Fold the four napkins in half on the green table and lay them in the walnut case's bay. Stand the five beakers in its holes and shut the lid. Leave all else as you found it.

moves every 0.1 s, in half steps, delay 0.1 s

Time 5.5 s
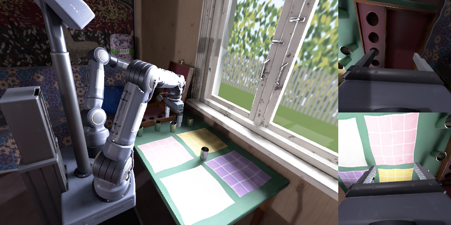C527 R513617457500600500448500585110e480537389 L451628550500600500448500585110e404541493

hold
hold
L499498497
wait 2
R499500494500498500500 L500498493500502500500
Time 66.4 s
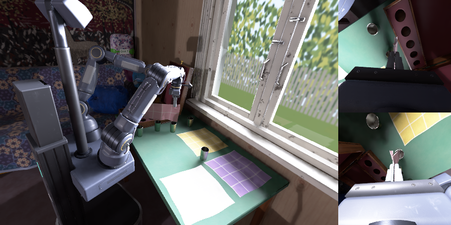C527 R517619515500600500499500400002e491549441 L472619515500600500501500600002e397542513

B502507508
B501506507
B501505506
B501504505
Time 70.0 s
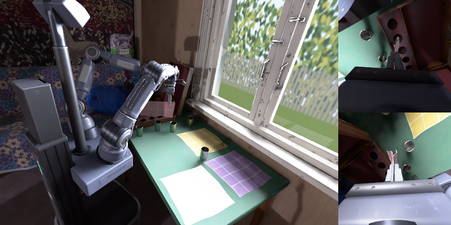C527 R508619525501600500504500400002e487549450 L464619523500600500496500600002e389542518

R502498497 L502498497
hold
hold
L499500497
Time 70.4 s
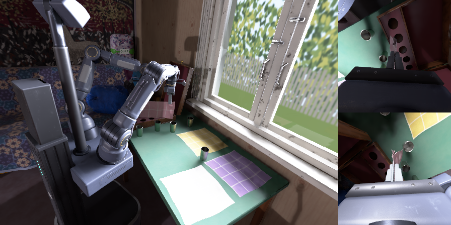C527 R509619524500600500504500400002e487549450 L465619523500600500496500600002e389542518

hold
hold
hold
hold
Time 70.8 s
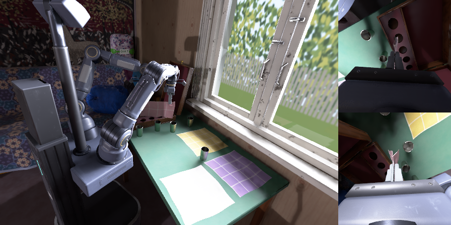C527 R509619524500600500504500400002e487549450 L465619523500600500496500600002e389542518

hold
hold
hold
hold
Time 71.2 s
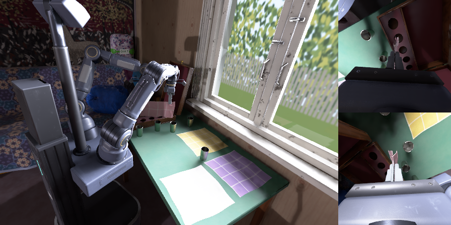C527 R509619524500600500504500400002e487549450 L465619523500600500496500600002e389542518

hold
hold
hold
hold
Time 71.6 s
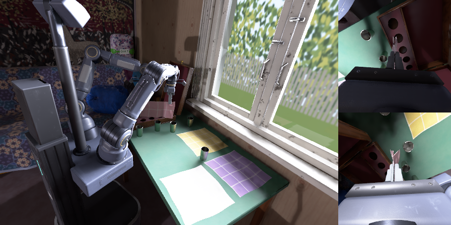C527 R509619524500600500504500400002e487549450 L465619523500600500496500600002e389542518

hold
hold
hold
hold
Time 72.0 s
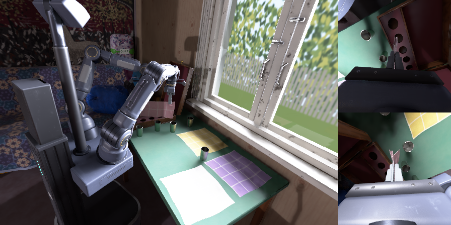C527 R509619524500600500504500400002e487549450 L465619523500600500496500600002e389542518

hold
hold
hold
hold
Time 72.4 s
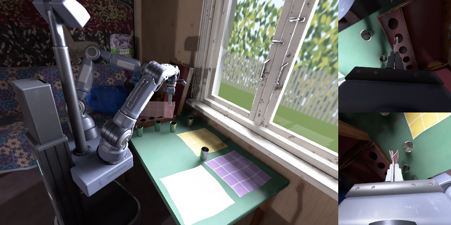C527 R509619524500600500504500400002e487549450 L465619523500600500496500600002e389542518

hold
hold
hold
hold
